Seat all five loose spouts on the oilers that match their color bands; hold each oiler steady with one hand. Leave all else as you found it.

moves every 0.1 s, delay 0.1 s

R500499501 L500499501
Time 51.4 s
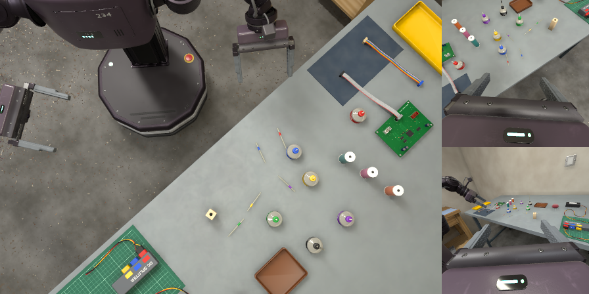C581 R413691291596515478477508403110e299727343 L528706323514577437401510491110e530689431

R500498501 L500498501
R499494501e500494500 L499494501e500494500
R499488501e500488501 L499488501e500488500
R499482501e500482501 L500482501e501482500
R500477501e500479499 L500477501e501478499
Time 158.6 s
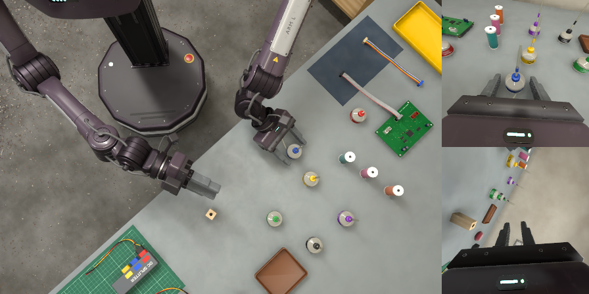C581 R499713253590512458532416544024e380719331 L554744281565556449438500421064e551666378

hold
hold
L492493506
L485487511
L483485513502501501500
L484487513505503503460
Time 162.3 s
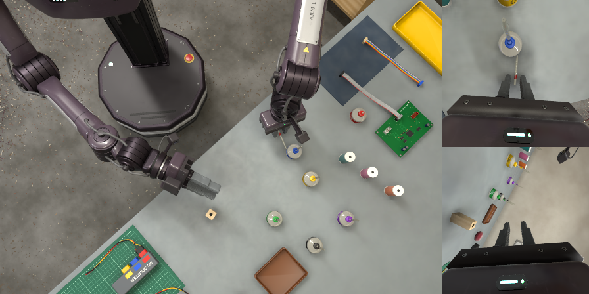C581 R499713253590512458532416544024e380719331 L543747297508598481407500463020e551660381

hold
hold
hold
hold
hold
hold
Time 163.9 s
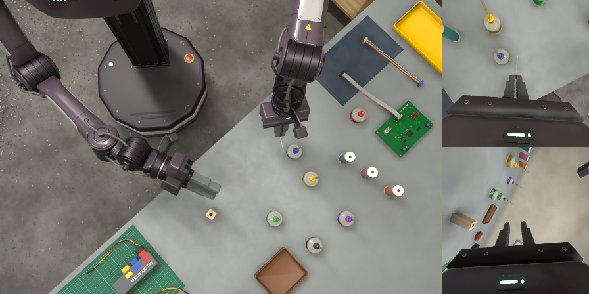C581 R499713253590512458532416544024e380719331 L540730292504595468401499485004e551655386

L482480477491516499500
L480482474491516499500
L478484473491516499500
L478485472491516499500
L477487471491516499500
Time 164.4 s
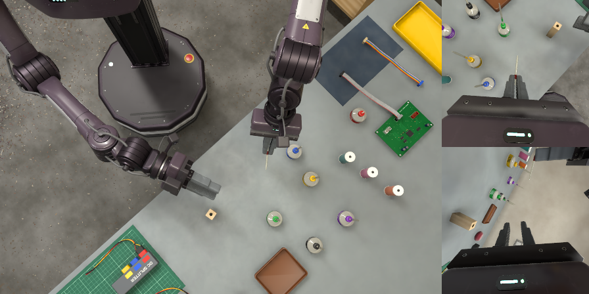C581 R499713253590512458532416544024e380719331 L530721278492588453401500516004e551657384

L476489471491515499500
L477491472491515499500
L478492473491516500500e500507483
L479494476491516500500e498506485
L481495478490516499500
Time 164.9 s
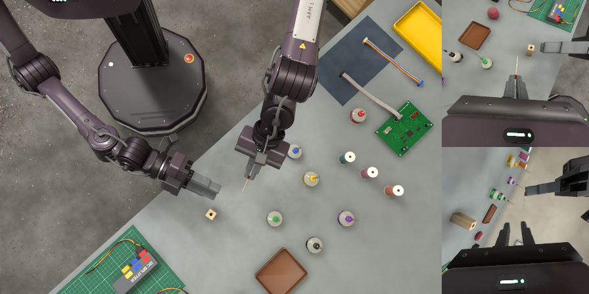C581 R499713253590512458532416544024e380719331 L518716262478579444411506544004e551662375

L482500481491516499500
L485501484491515499500
L489502489492512499500
L493502494494509500500
L496501499497505500500
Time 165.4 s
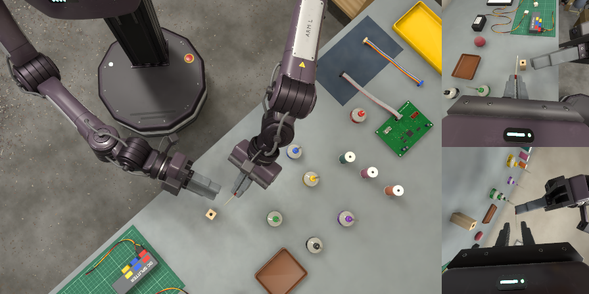C581 R499713253590512458532416544024e380719331 L510717253463571440426516565004e550666369

hold
hold
hold
R506500497
R514501494
R516501494
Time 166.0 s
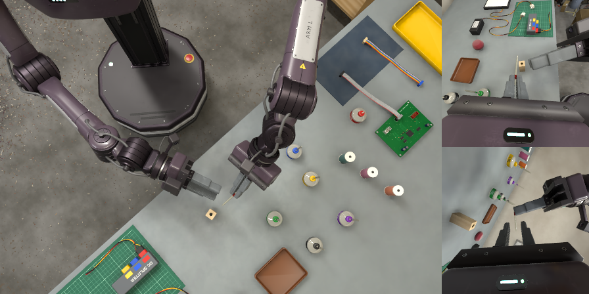C581 R500713252590512458532416544024e381719331 L510717252461570440427517567004e550666369

R512501495
R507500497
R504499499
hold
hold
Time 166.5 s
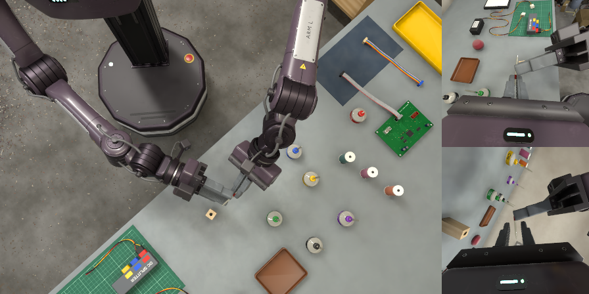C581 R507714249590512458532416544024e387715328 L510717252461570440427517566004e550666369

R499499501500500500476
hold
hold
hold
hold
hold
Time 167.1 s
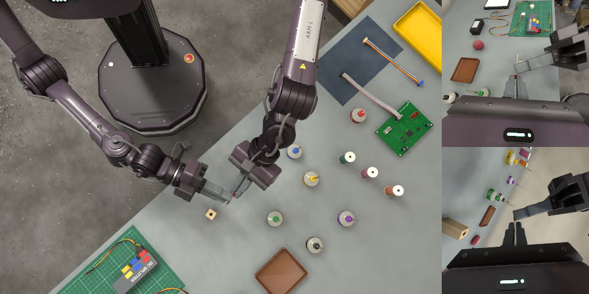C581 R507714249590512458532416544003e387715328 L510717252461570440427517566004e550666369

hold
hold
L499499501500500500514
hold
hold
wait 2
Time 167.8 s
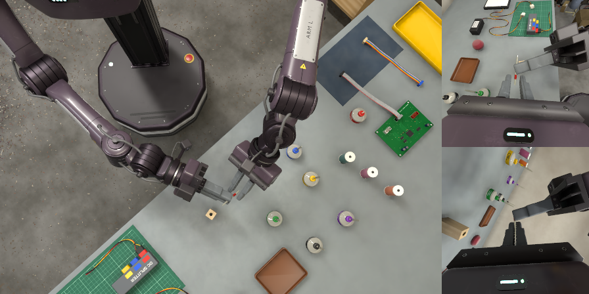C581 R507714249590512458532416544003e387715328 L510717252461570440427517567018e550666369

hold
R498499502498499501500 L501495504
R499499502494497504500 L504489510
R499497503491495506500e495491486 L513483516500500500540
R499496504489494507500 L524481521500499500540
R499495505488494508500 L534484525500498500540
R500493506487493509500 L538490528501498500540
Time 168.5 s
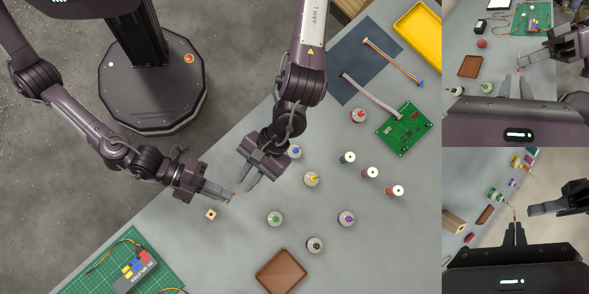C581 R507714250591515462535425556003e384712324 L516711258462570439427517566018e551662376

R501491506488493509500 L538495529501497501540
R501489508488493509500 L538499529500496501529
R501487509487493509500 L539501529500496501500
R502485510488493508500 L539501529500496501500
R503483510488493508500 L539504530501496501500e496491520
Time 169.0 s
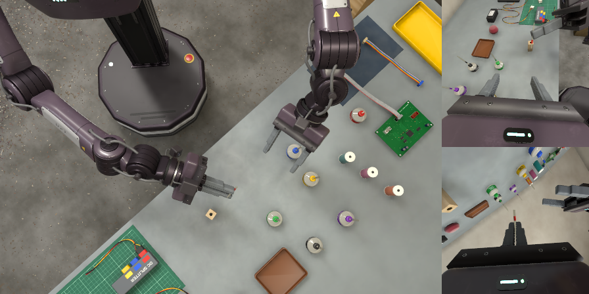C581 R508709253593522470537448577003e382707317 L538709274465570438423516561069e550651393

R503481512488493509500 L538505530501495500500
R504478513488493509500 L538505529500495501500
R506476514487493508500 L538507530500495501500
R508475516487493508500 L538508530501494501500
R510473517488493509500 L537508529501493501500
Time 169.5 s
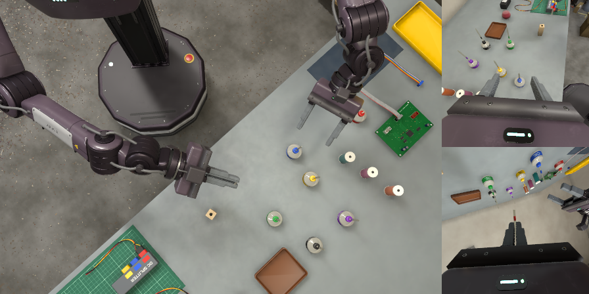C581 R511698259592531476533474591003e382698311 L560712290469569435417514554069e546645403

R513474516488493509500 L537509529500493501500
R518478515489493508500 L537511530500493502500e499503505
R519486512491495506500 L537512530500491502500
R516495506495497503500 L537513528500490502500
R508501502498499501500 L536516528500489503500
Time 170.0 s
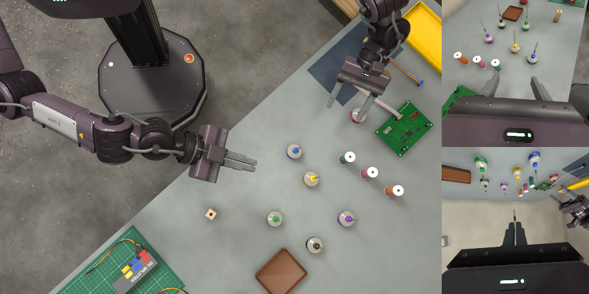C581 R520687267589540480523498597003e390684306 L581718306476569432410510542069e544644408

R502501500 L534518527500487504500
L529520523499485504500
R498498501 L521521518499484504500
L512518511499485504500
L504514505498488503500
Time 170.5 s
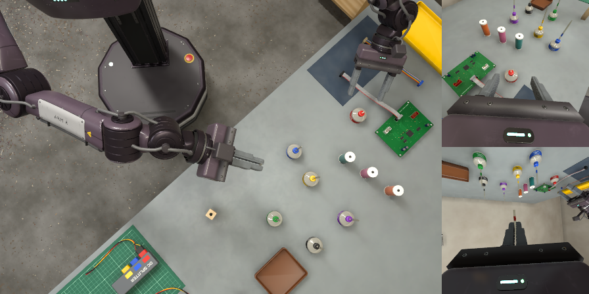C581 R523687267589541480522500597003e393682307 L599729318489567427402503518069e544649411

L500508501498493502500
hold
L499500501500499500500
hold
hold
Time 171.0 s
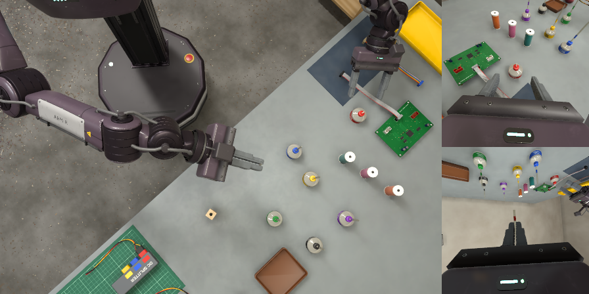C581 R523687267589541480522500597003e393682307 L600734319496565424400500506069e544651413

L498505493
L497512485e507512487
L497515481
L498514482
L498512486501500499500
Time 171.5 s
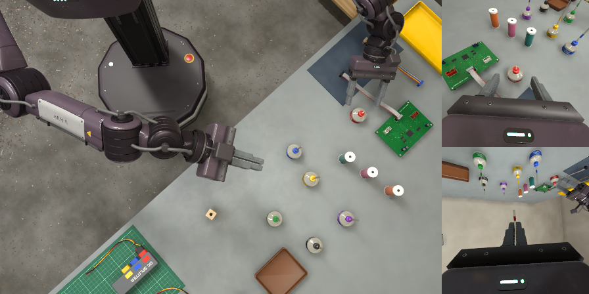C581 R523687267589541480522500597003e393682307 L600739314496565424400500506069e546655409

L498509489
L497506493
L498503496
L499501497
L499501499
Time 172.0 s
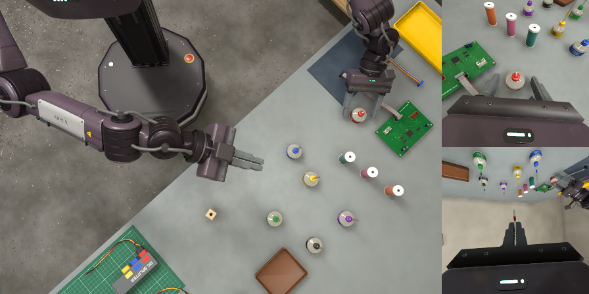C581 R523687267589541480522500597003e393683307 L599744308496566425400500506069e548657403

hold
hold
L498498501499500500460
L498498501499500500460
L499498501500500500460
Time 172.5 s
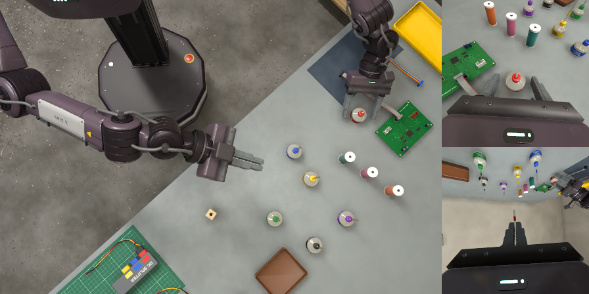C581 R523687267589541480522500597003e393683307 L599744307496566425400500506069e548657402

hold
hold
hold
hold
L498499501500500500460
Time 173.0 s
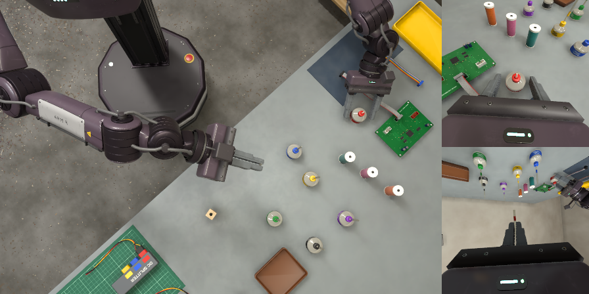C581 R523687267589541480522500597003e393682307 L600744307496566425400500506054e548657402

L498499501500500500460
hold
hold
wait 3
L499488501
L499476499
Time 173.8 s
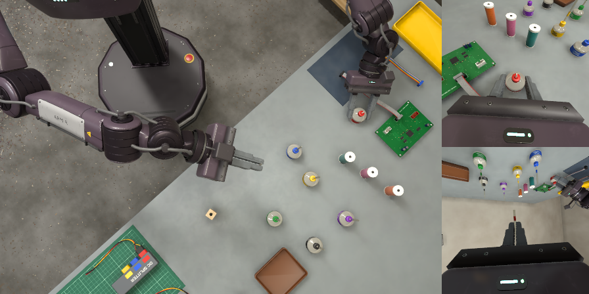C581 R523687267589541480522500597003e393682307 L599744307496566425400500506041e548657402

L500465493
L499459485500501500500
L490459478500503500500
L479463472500504500500
L469469470500504500500e502502494
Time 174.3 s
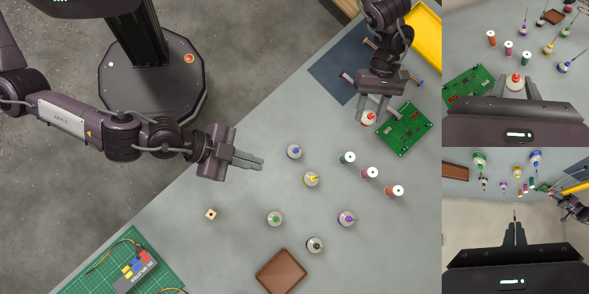C581 R523687267589541480522500597003e393683307 L597725299494566425400500508041e547653405

L463474471500505500500e503504495
L459477472499506500500
L457481474500506500500
L456483475500506500500
L454486475500507500500
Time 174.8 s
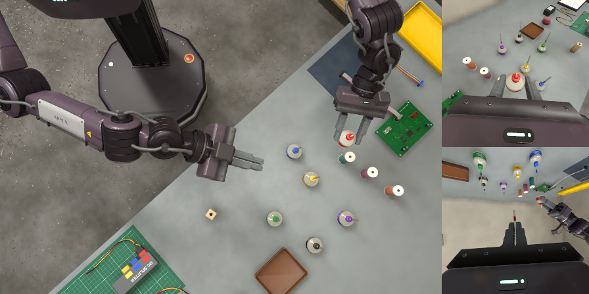C581 R523687267589541480522500597003e393683307 L576712284487566426402500518041e548654403

L453488476500508500500
L452489478500508501500
L451491480500509501500
L449492481499510500500
L448494483499511500500
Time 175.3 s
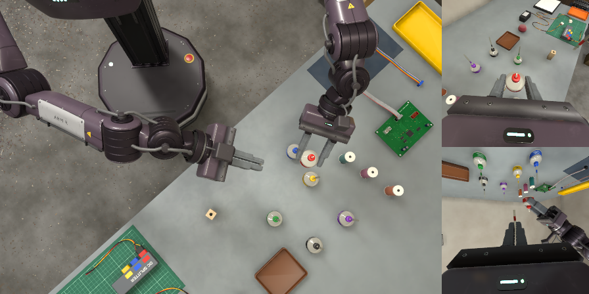C581 R523687267589541480522500597003e393682307 L550707271475566429406500533041e549655395

L448497485500513500500
L450500491500515500500
L454503497500516500500
L467503502500514500500
L479503506500511500500
